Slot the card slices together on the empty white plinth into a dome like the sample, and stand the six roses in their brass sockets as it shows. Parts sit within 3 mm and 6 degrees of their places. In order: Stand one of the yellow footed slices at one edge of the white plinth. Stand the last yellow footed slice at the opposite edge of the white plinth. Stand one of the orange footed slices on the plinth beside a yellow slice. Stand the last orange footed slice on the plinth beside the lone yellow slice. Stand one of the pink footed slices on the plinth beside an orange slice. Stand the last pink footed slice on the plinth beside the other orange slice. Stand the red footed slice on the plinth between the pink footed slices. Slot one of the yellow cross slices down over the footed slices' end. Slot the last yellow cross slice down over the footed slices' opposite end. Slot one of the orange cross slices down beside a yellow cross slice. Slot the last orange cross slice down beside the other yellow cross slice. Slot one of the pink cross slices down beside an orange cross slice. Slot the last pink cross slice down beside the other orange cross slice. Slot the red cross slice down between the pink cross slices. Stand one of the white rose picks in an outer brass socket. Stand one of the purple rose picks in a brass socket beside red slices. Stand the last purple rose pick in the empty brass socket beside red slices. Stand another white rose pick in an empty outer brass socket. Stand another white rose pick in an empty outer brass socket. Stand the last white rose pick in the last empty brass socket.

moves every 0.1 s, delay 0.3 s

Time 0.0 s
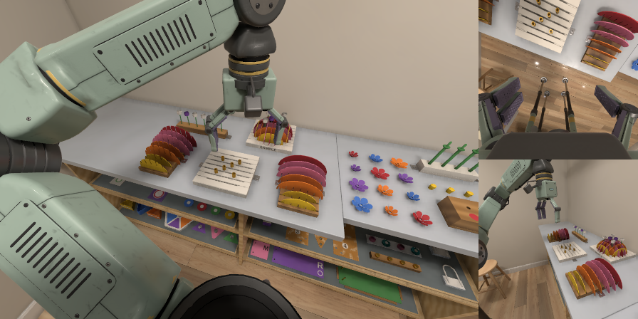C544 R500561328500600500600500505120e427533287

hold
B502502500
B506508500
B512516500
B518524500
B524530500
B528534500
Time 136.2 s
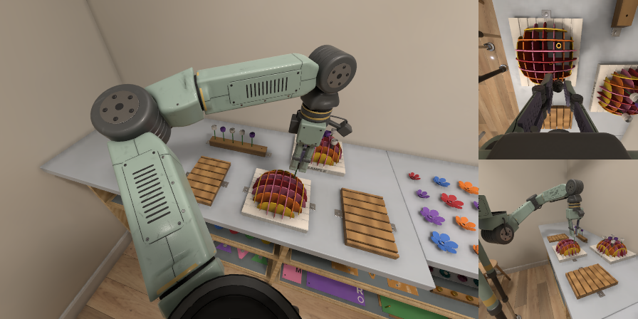C544 R538591341500600500531500595019e452542318

hold
R500503501
R500506501
R500509500
R500509500
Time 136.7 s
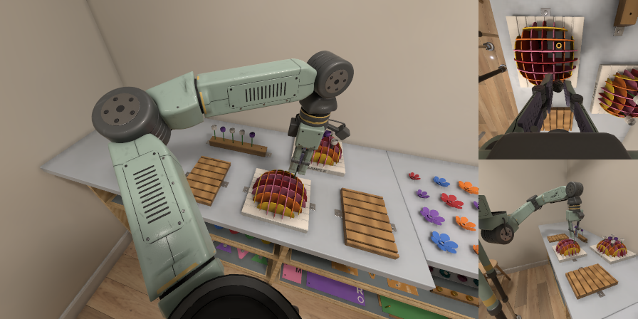C544 R539592342500600500531500595019e452543319

R499509500
R500508500
R500507500
R500505500
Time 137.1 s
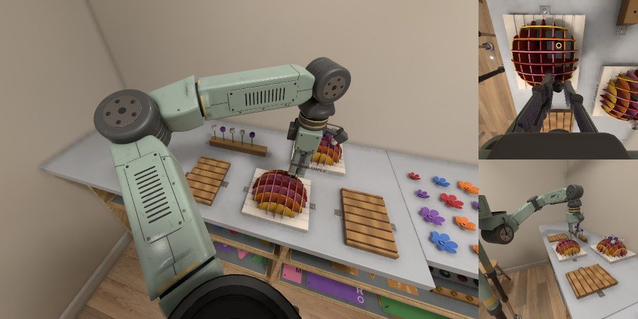C544 R539595342500600500531500595019e452544319

R500503500
hold
hold
hold
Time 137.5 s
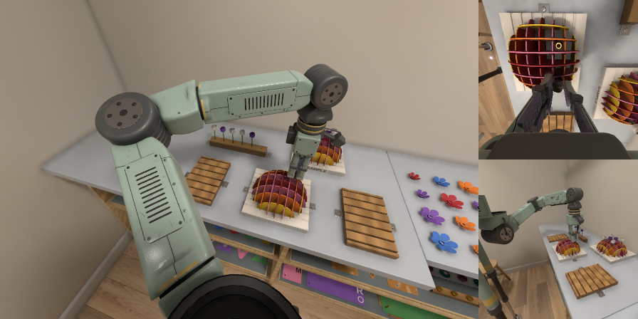C544 R538598342500600500531500595019e451545319

R500501500500501500514
hold
R500500500500500500500
hold
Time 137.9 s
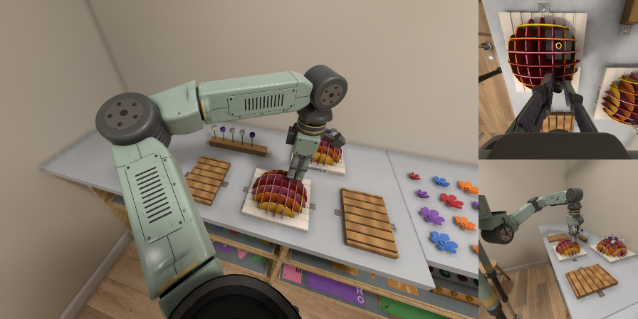C544 R539598342500600500531500595019e451546319

hold
hold
R500495500
R500486500
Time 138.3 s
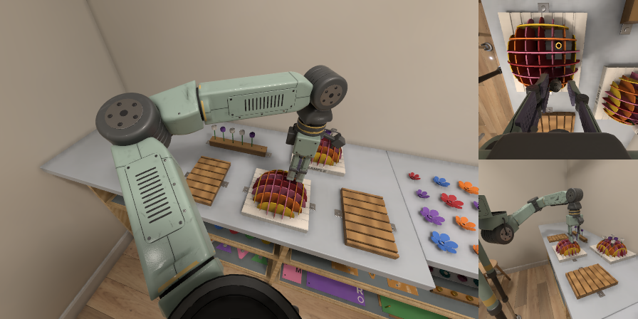C544 R539598342500600500531500595033e451546319

R497481504
R493483511
R488489522
R482493534
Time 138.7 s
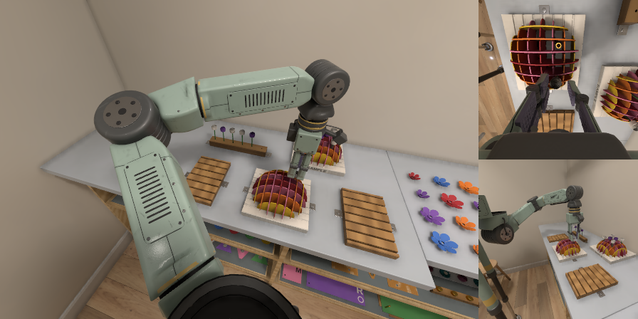C544 R539596342500600500531500595033e452545319

R477497541
R475499544500500499500
R475500544
R475501544
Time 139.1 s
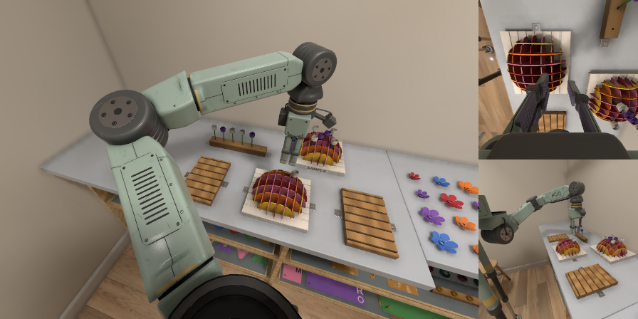C544 R532590353500600500531500595033e451544318

R475501544
R476501544
R475502544500500500500
R477506542
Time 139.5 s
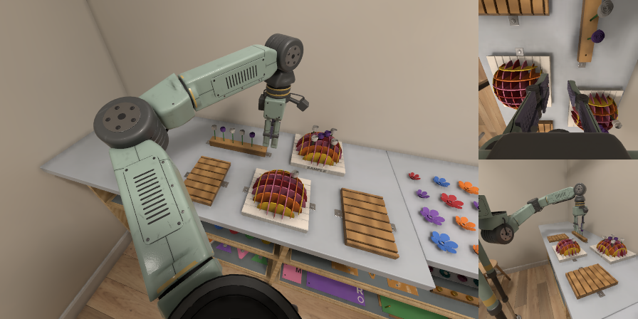C544 R522590372501600499531500595033e450547319

R481511534501500500500
R488516522
R495514511
hold
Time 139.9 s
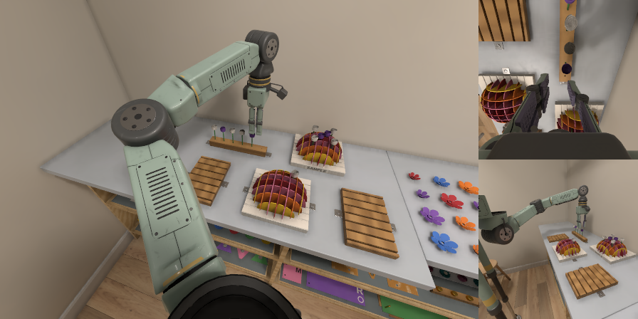C544 R512592390502600498531501595033e454550322

hold
hold
hold
R500506500
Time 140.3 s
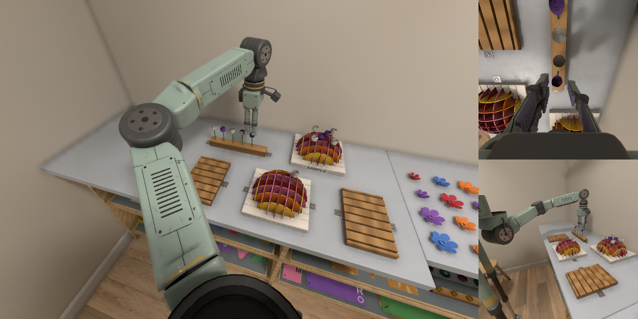C544 R510596394502600499531500595033e455553324

R500512500
R500514500
R500512500
hold
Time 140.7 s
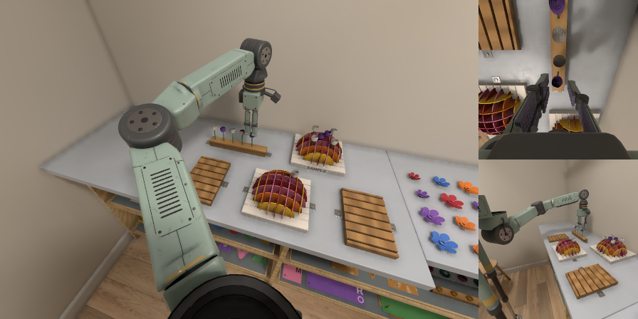C544 R510597394502600499531500595033e455553324

R500502500
R500500500
R500500500500500500485
hold
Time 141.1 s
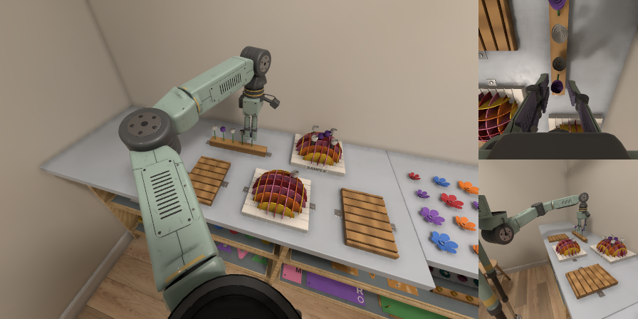C544 R509601394502600499531500595033e454555324

hold
hold
hold
hold
R500495500
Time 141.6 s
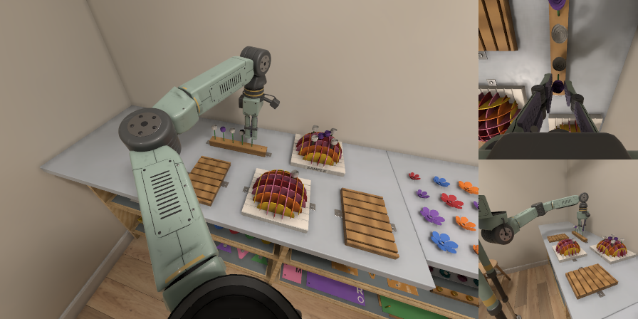C544 R509601394501600499531500595020e454555324

R500487500
R501476499
R501467499
R502461494500498500500
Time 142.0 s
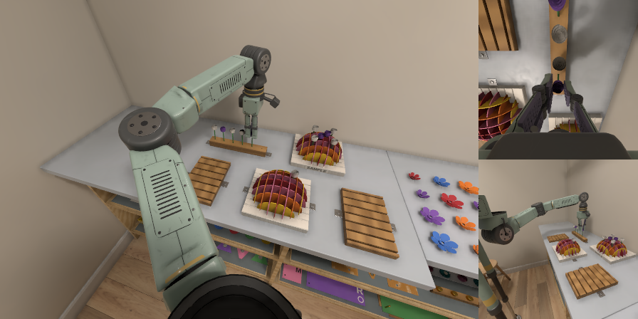C544 R509600394502600499531500595019e454555324

R506458485500496500500
R510462474500494501500
R515471464500492501500
R517483457500490500500
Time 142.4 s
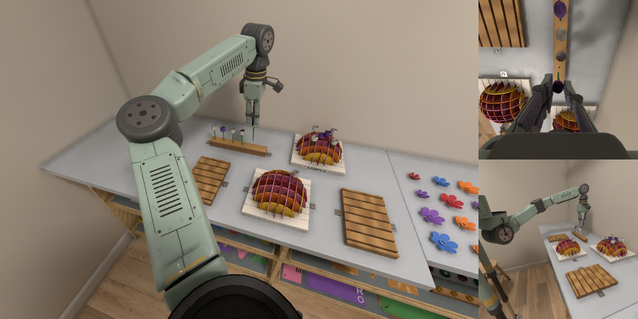C544 R510586392502600500529500596019e456549323

R519492453499488500500
R519497451499488500500
R520499450499488500500
R520500451499488500500
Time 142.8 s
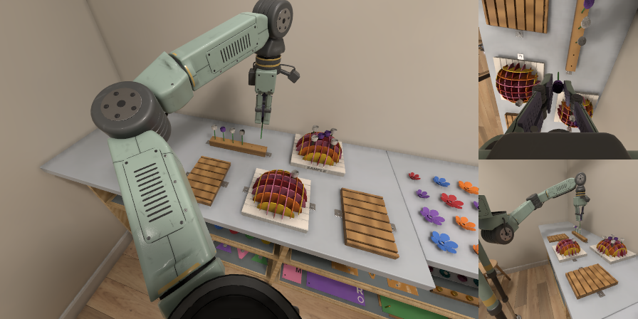C544 R517575376501600501517499599019e453540318

R520501452499488500500
R519505453499488500500e496498495
R518510456499489500500e497507502
R513521468499492500500e497510504
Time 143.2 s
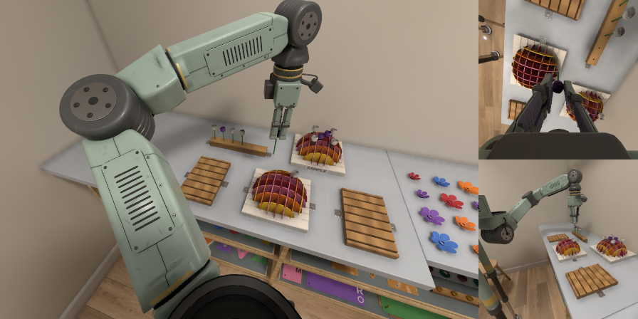C544 R525574355500600501499499600019e449536313

R508533481499495500500
R503537492
R501531498
R500520500
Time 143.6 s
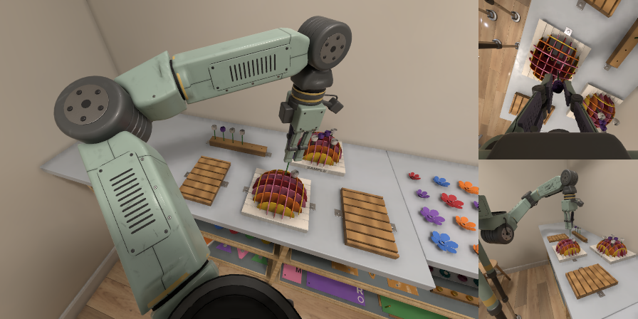C544 R531580339499600501485499599019e447536312

R500508500
hold
R500500500
hold
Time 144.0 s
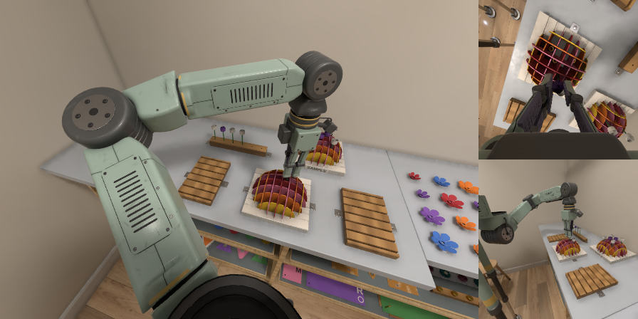C544 R532591338500600500485500599019e446541313

R500502500
R500505501
R500507501
R500508500
R500509500
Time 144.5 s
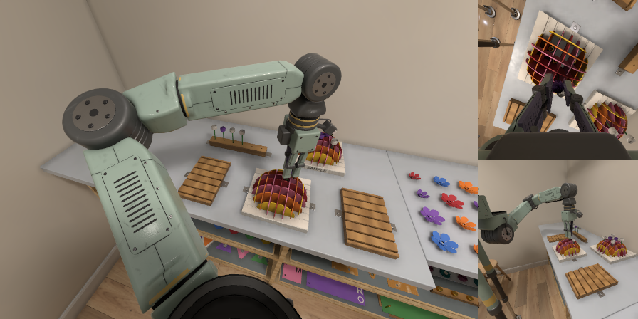C544 R532592338500600500485500599019e445541313

R500509500
R500508500
R500506500
R500504500
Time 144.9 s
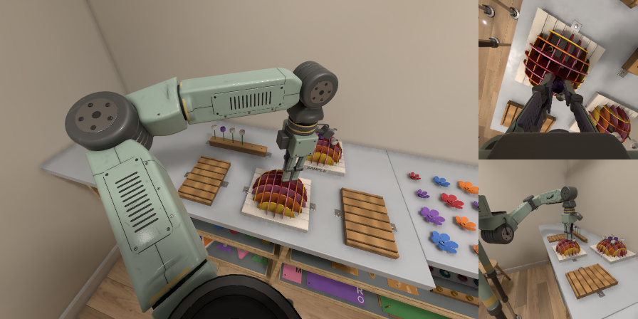C544 R532596338500600500485500599019e445543314

hold
hold
R500501500500500500514
hold
hold
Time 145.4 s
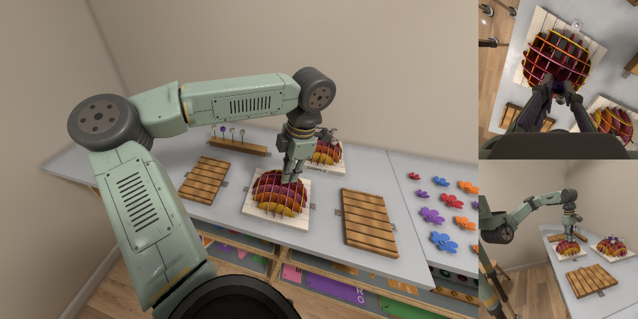C544 R532598338500600500485500599019e445544314

hold
hold
hold
R500494500
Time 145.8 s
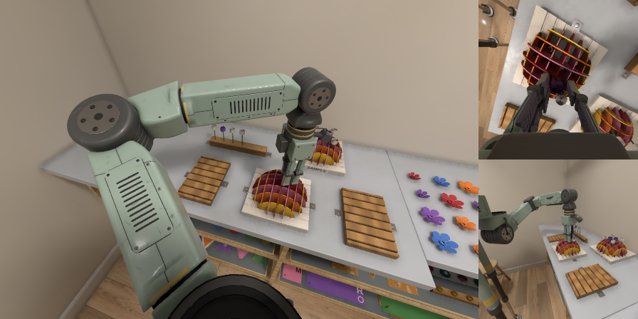C544 R532598338500600500485500599031e445544314

R500484500
R496479505500501500500
R488482515500503500500
R479490527500506499500
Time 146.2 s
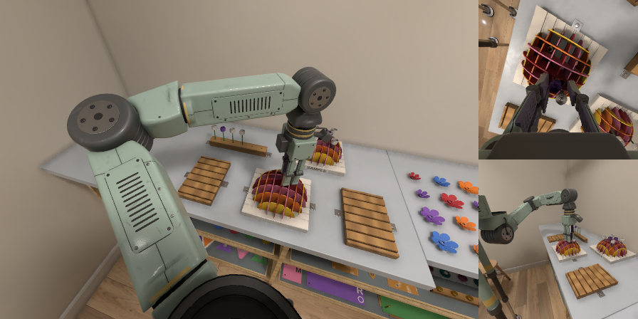C544 R532597338500600500485500599033e445543314

R471495537500508500500
R466498543500509500500
R465500544500509500500
R465501544500509500500
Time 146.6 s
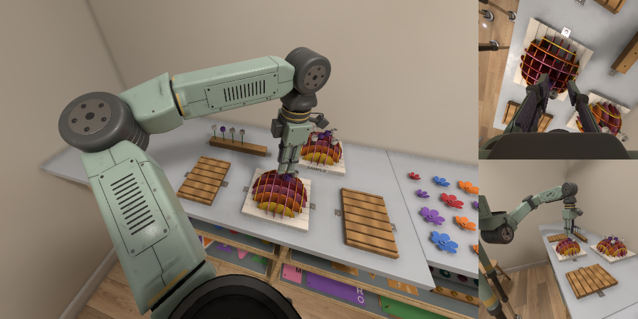C544 R527590344500600500489500599033e443543312

R465501545501509500500
R464500546501510500500
R465500544501509500500
R466500544501509501500
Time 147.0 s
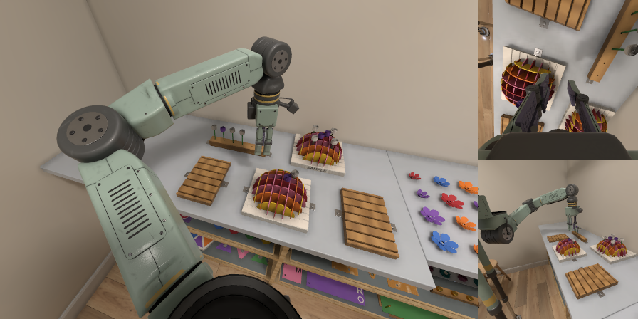C544 R513590363501600499502501600033e440548312

R465501545501510501500
R467502544501509500500
R466505544501509500500
R472510537501508500500
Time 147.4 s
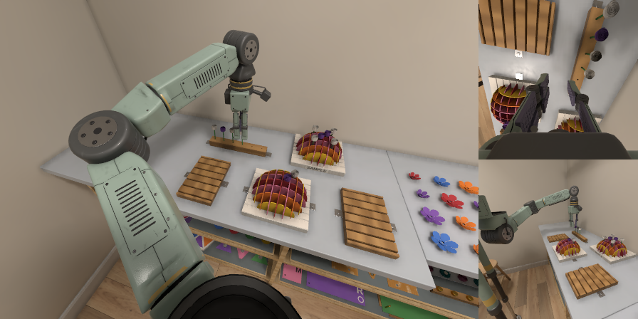C544 R497590382501600499516501599033e441551315

R482516524501505501500
R490515513501503501500
R497508505
hold
